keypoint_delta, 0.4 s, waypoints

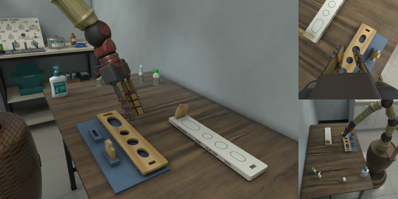R -46 341 641, 41 90 -18, -41 1 -91, 34. Base. Camera 465, 1 41 91, 100 -2 0

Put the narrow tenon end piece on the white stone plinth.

R438513453491498444452498474 B500500500
